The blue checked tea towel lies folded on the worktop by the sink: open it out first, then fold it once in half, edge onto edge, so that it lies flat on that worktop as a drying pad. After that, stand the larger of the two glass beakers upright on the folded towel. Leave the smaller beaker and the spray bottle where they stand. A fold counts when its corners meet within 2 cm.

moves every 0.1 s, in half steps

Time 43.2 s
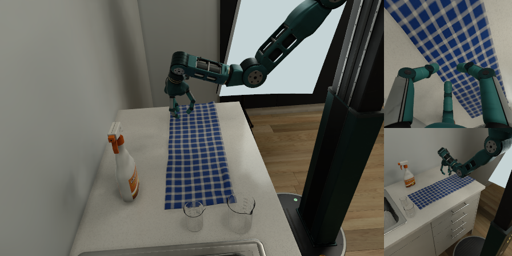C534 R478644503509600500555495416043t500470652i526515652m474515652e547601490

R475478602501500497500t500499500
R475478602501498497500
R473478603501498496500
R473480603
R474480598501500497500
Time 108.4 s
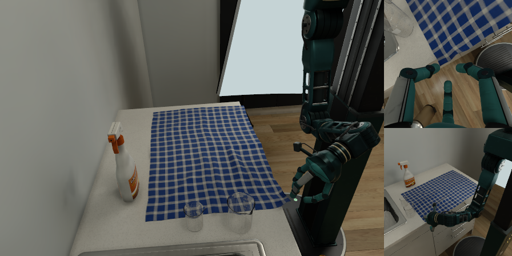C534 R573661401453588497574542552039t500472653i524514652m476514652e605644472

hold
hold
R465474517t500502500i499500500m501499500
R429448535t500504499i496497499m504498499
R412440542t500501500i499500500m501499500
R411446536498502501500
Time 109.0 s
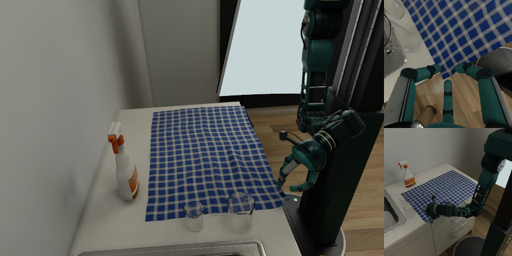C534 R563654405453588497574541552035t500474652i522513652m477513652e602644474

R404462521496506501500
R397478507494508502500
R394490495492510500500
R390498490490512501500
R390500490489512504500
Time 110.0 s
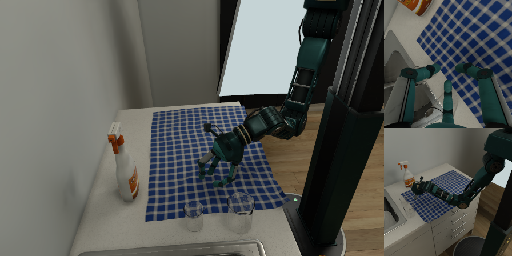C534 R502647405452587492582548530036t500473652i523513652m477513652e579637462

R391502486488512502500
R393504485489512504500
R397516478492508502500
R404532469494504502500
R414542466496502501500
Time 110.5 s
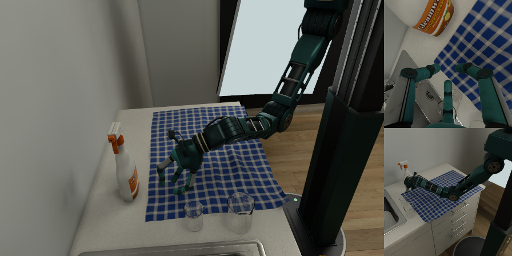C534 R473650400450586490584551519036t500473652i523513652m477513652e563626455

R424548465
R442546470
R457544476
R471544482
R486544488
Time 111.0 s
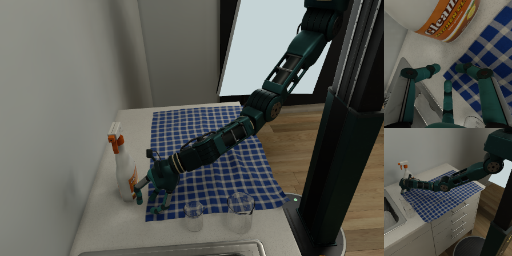C534 R458662394450586489584551518036t500473652i523513652m477513652e550609446

R496534495
R501516497
hold
hold
Rm498501501
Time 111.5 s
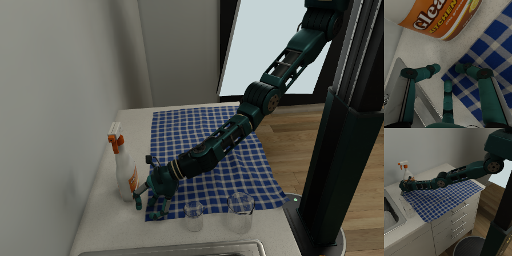C534 R457666393449586489584552518035t500473652i522513652m478513652e547602444

R502506499t500505500i497498501m503499501
R504508501
R506510500t500505500i497498501m503498501
R506510500t500505500i496498500m503498500
R506510500t500505500i496498500m503498500
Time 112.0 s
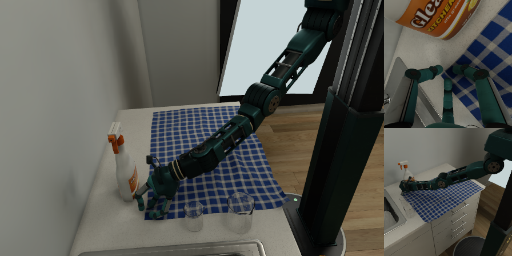C534 R458667393449585489584552518023t500480652i517510652m483510652e547603444

Rt500505500i496498500m503498500
R505510503t500505500i497498501m503499501
R505508503t500505500i497498501m502499501
R505508503t500505500i497498501m502499501
R506510500t500505500i497498500m503499501
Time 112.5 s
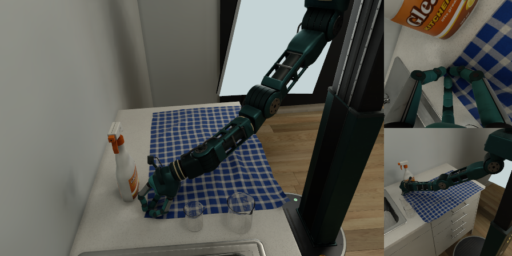C534 R458667393449585489584552518009t500487652i511506652m488507652e549606445

Rt500505500i496498500m503498501
R505510503t500505500i496498500m503498501
R505510503t500506500m503498501
Rt500506499i496497500m504498500
R506504505t500507499i495497500m501500500
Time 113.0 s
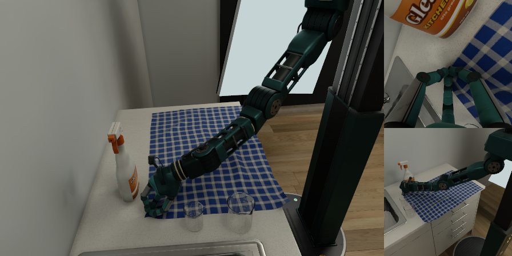C534 R459667393449585489583552518001t500493653i509505654m491505653e549607445

R509488510t500507499i499499499
R514476517t500510495i487493492m513492493
R519468519t500519487i476486481m526485482
R519472519t500526481i467481472m534480472
Rt500525482
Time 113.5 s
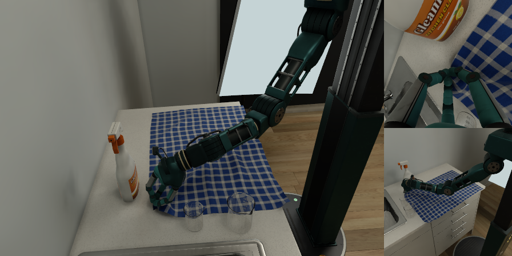C534 R463661398450586489584552518000t500497652i508504653m492505653e555618451

R503498501
hold
hold
hold
R501498502
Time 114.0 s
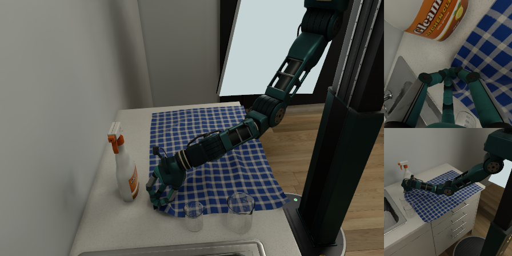C534 R463661397450586489584551518000t500497652i508504653m492505653e556618451

R501496502
hold
hold
hold
hold
R507464523492506496500
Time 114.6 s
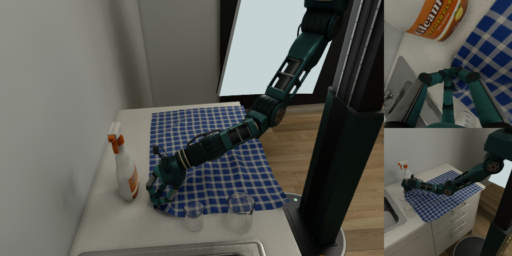C534 R463660398450586489584551517000t500497652i508504653m492505653e556618451

R512428546486512494500
R514416558483512493500
R511418562483512493500
R506422565484512490500
R499426570484512490500
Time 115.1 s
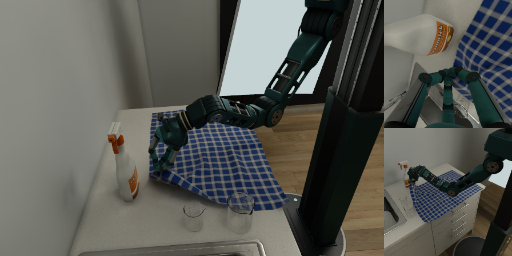C534 R466640412454587481588547501000t500497652i508504653m492504653e557624459

R492432574485512492500
R489436579485512492500
R484442583483512493500
R479450586483512493500
R476458591485512492500
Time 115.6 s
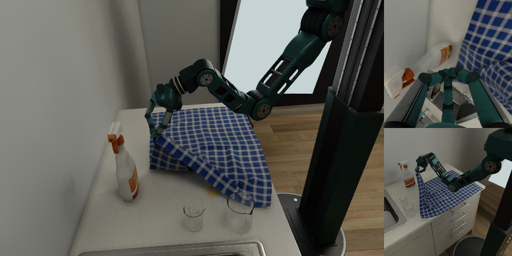C534 R462623434457586472590540484000t500497652i508504653m492504653e549623468

R474464592485512492500
R475472594485512492500
R476480598485512492500
R476490599483512493500
R476496599483512493500
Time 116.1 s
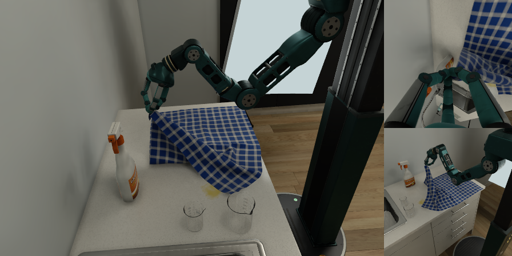C534 R455616462460584463590528467000t500497652i508504653m492504653e541619483

R478506599483512493500
R480516598483514493500
R483524595485514492500
R485530595485512492500
R487540592483512493500
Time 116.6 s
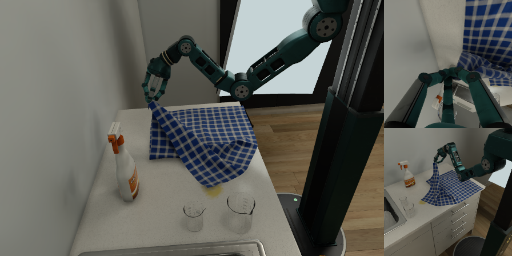C534 R450622488462581455587516454000t500497652i508504653m492504653e540619499

R488548590483512493500
R489554585485512492500
R489558581486512494500
R492564576486512494500
R493570571483512493500
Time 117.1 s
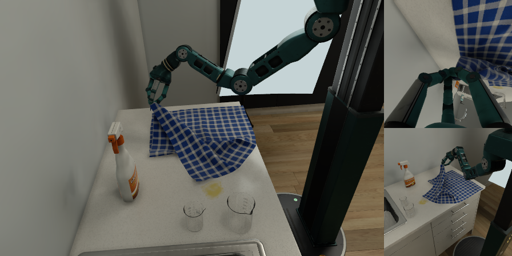C534 R448636509462576448583503444000t500497652i508504653m492504653e542619512

R494576567483512493500
R494578563486512494500
R496576554486512494500
R495568545487512493500
R497560537490510495500
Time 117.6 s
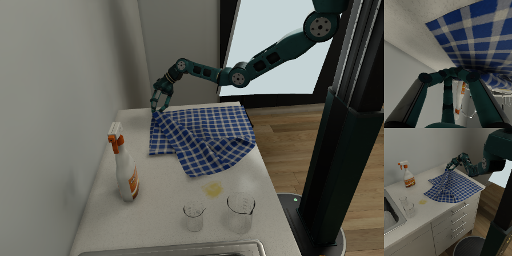C534 R446658525461570440575487435000t500497652i508504653m492504653e542616521

R498546528492506496500
R500526515
R499508504500502500500
hold
hold
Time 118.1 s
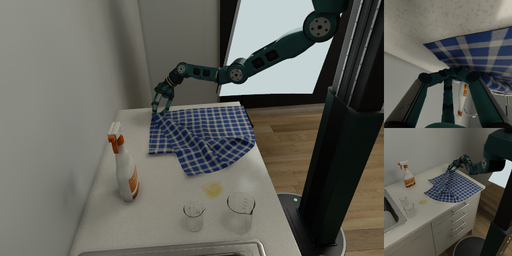C534 R446663528460569439574485434000t500497652i508504653m492504653e541612523

hold
hold
hold
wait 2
R492490507506502506500
R483480514511506515500
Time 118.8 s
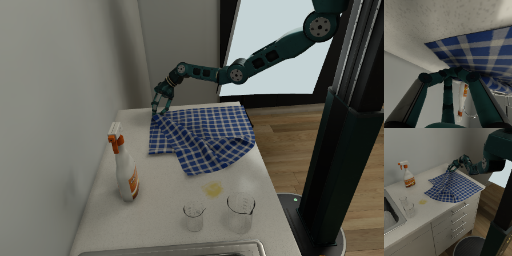C534 R445663528460569440574485434000t500497652i508504653m492504653e541613523

R481486519514508517500
R480498523510506514500
R484514522
R488524521501502504500
R493516513
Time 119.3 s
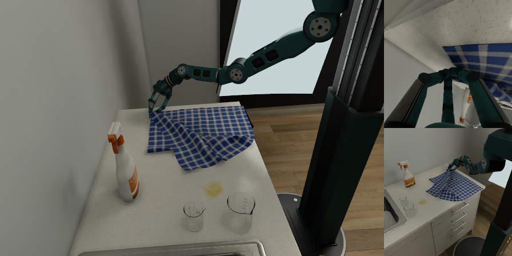C534 R440663534449568448571499430000t500497652i508504653m492504653e540611524

hold
R500500500
hold
hold
hold
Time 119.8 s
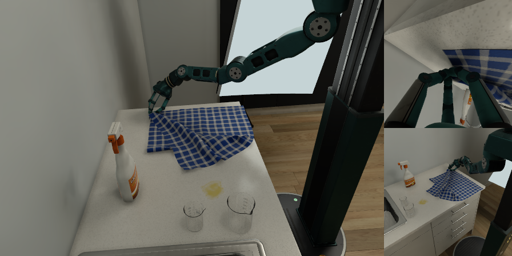C534 R440664535449568448571500430000t500497652i508504653m492504653e540611524

R499480511505504503500
R500462521508508506500
R499468525508508506500
R498490526508506506500
R497518524
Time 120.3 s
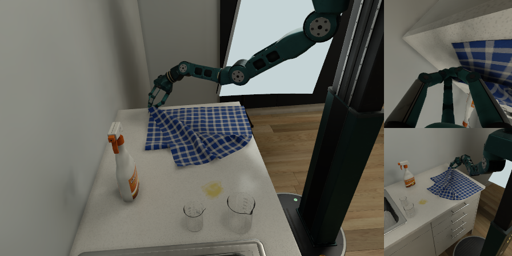C534 R439658540443569455567507426000t500497652i508504653m492504653e543614524

R498540520
R497530511
hold
hold
R502500499
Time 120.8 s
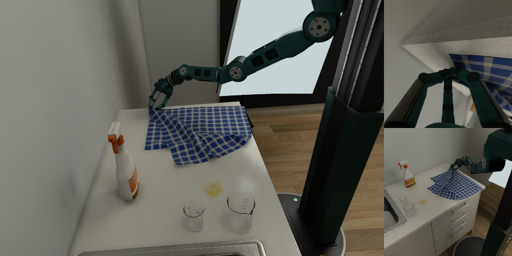C534 R439664543443569456567508426000t500497652i508504653m492504653e541611526

R502500499
hold
hold
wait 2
R501500502t500524483m532482474
R501502504t500514489i478487482m522487482
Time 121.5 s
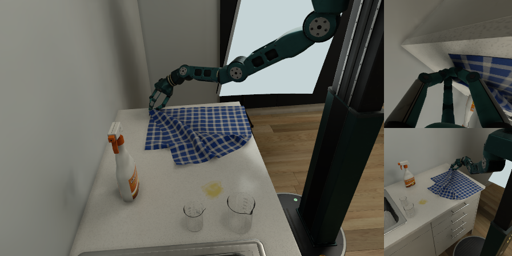C534 R439664543443569456567508426000t500497652i508504653m492504653e541611526

R502502506t500493498i498499495m502499495
R502500508t500477501i513508499m487508499
R502498508t500481501i516509500m484509500
R504496507t500484502i516509502m484509502
R505490509i508504501m492504501
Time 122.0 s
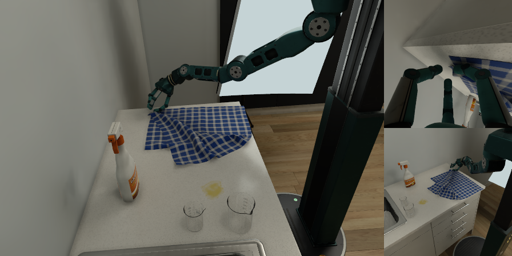C534 R440663545443569456567508426031t500477652i521512652m479512652e541611527

R504484513m498501501
R507472515i499500500
R509458510
R517446486499502498500
R527434464499504498500
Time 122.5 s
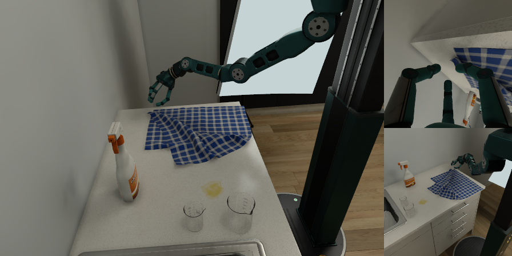C534 R442654546443569456566508426036t500474653i523513652m477513653e545615526

R533448437500508494500
R533470410500512487500
R531490396499518484500
R529500392499520484500
R529504392499520484500
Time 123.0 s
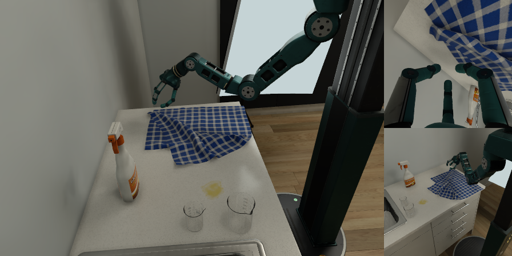C534 R451647524445575464556501417036t500474653i523513652m477513653e551627511

R529504392498520482500
R529504391500520481500
R529504392500520481500
R529506392498520482500
R528504393499520484500
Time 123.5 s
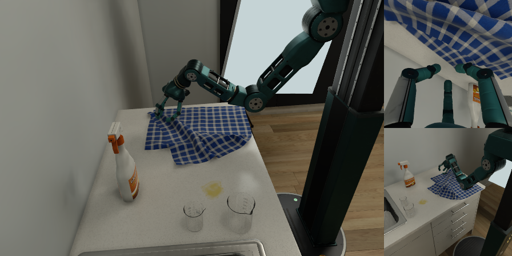C534 R460648495452584474538493408036t500474653i523513652m477513653e552630494

R528502393501520483500
R528504395500518481500
R529510397500520479500
R528518401500524479500
R524528409499526477500
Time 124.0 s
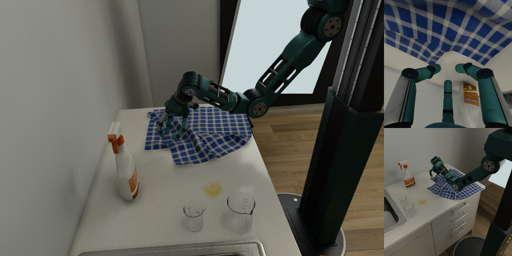C534 R468651467462591484516489402036t500474653i523513652m477513653e549625477

R521536418499526477500
R518538430499526477500
R516538436498524480500
R512526457500516485500
R505510484
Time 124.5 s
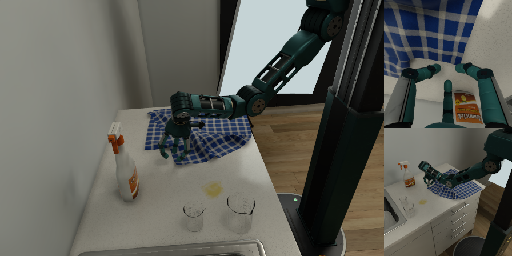C534 R473661449477597491492488401036t500474653i523513652m477513653e543615465

hold
R501500502498500501500
hold
hold
R498506501
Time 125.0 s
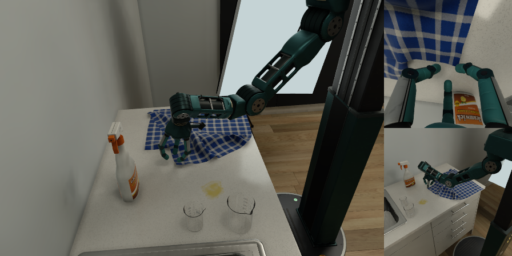C534 R473661448477597490491488401036t500474653i523513652m477513653e543615465

R498514501
R499520503
R499522503
R499522503
R499522503
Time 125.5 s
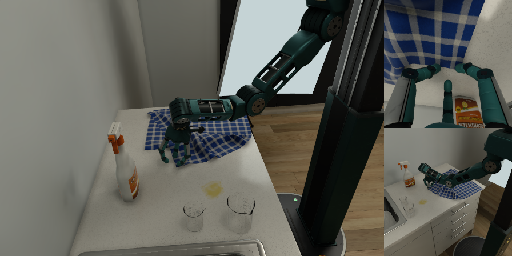C534 R473666449478597490491488401036t500474653i523513652m477513653e543616465

R498516501
hold
hold
R502508499499500498500t500502501i498499501m503498500
R504508501t500504501i497498501m505497500
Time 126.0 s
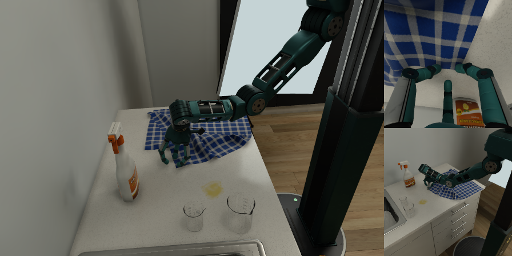C534 R473667449477597490491488401035t500475652i522513652m477513653e543616465

R505510503t500504500i496498500
R504510501t500505500i496498500m505497500
R504510501t500504500i496498500m505497500
R504508501t500503501i497498501m505497500
R504508501t500503501i497498501m505497500
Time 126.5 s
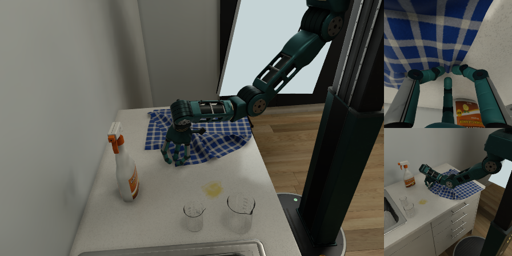C534 R474667450477597490491488401017t500484652i515509652m485509653e544617466

R504508501t500503501i497498501m505497500
R504508501t500504501i496498501m505497500
R504508501t500504501i496498501m505497500
R504508501t500504500i496498500m505497499
Rt500504500i496498500m505497499
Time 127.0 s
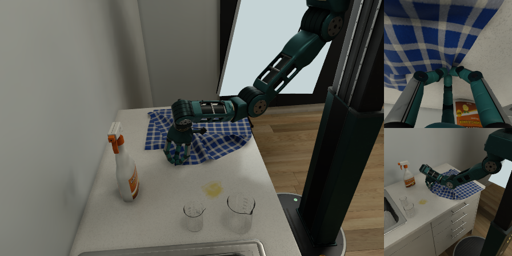C534 R474667450477597490491488401004t500491652i510506652m491505653e545618466

Rt500505500i495497500m506497499
Rt500500499
R503498501t500502499i498499499m504498498
R504486505t500513494i485492491m516491490
R503474510t500522488i475486481m526485480
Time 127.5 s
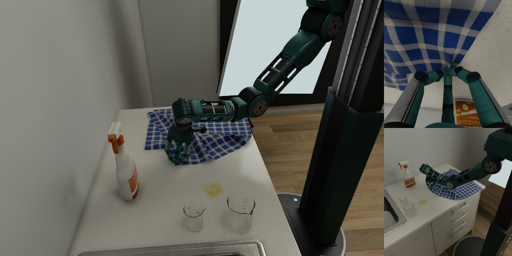C534 R475666450478597490491488401001t500491653i508505654m493504654e545618467

R505472511t500519490i478487485m522487484
R505482509t500514492i483490489m518490488
R503492503
hold
R499502498
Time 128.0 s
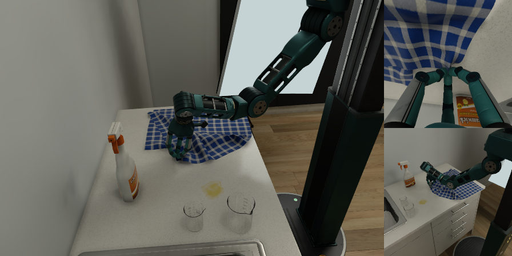C534 R476662452478597490491488401001t500492653i508505653m493504654e545619467

hold
hold
R501496504505486503500
R502494506508470504500
R506488513509464503500
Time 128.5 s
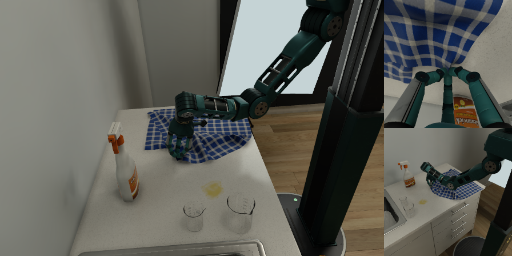C534 R476661452478597491498490401001t500492653i508505653m493504654e547620468

R510478524511466503500
R515464541515468502500
R522452556515468502500
R526446565515468500500t500515492i482489488m519489487
R531446572512468498500t500518490i479488485m522487484
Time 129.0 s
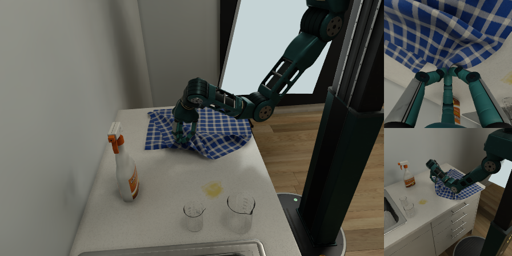C534 R481651465478598496533503406001t500492653i508505653m493504654e552627473

R535450573506466500500t500520488i476486482m525486481
R537454572501464502500t500523486i473484479m528484478
R538460570497464503500t500525484i471483475m530483474
R537466566497464503500t500527482i468482472m532481471
R537472566497464503500t500524484i471483476m530483475
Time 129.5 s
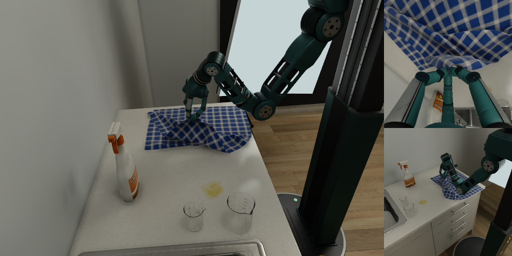C534 R491639484478597489562505421000t500492653i508505653m493504653e557633485

R540478569494464506500t500525483i469482474m531482473
R547484576490466509500t500526483i468482473m532482472
R550490581488470508500
R555500583483478505500
R557510581480488504500
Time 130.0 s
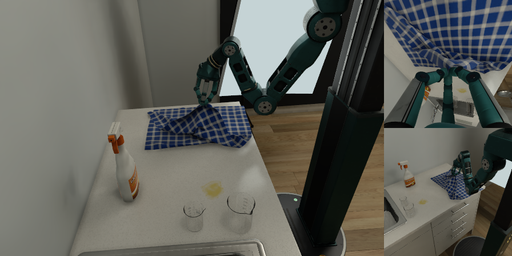C534 R502635502477594475580504441000t500493653i508505653m494504653e565638502

R557522576477498499500
R559530574475506495500
R559538574474512491500t500524485i471483476m529483475
R557540570476514489500t500518490i477487484m523487483
R558546566475514487500t500513493i483490489m517490489
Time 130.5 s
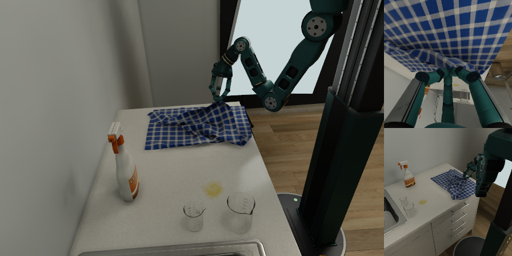C534 R518642522478587455578488439000t500493653i508505653m494504653e579641513

R557552562473516487500
R556554558472516486500
R553552555475514487500
R544546547478512490500t500515492i482489488m518489487
R537538537483508493500t500514493i483490489m517490489
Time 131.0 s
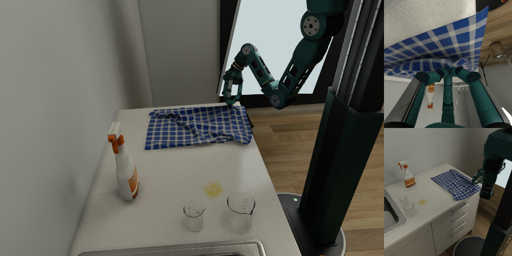C534 R534657539480574436566462435000t500492653i508505653m494504653e587642517

R521522521
R506506506
R500500500500500500500
R500498500500500500500
hold
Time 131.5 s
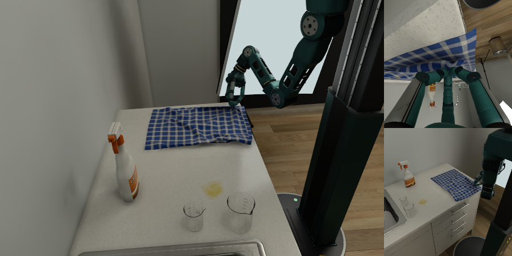C534 R537659542480572433565458436000t500492653i508505653m494504654e589642519

R500500500
hold
R504502505498498501500
R511504515496498501500
R517506522495496504500
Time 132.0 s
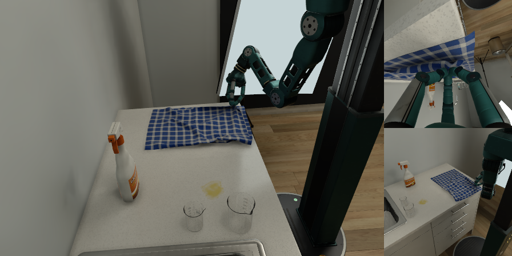C534 R538660543480571432565458437000t500492653i508505653m494504654e589641520

R520508523493496504500
R518510524494498502500
R513512523496498501500
R511516522
R509518522499504496500
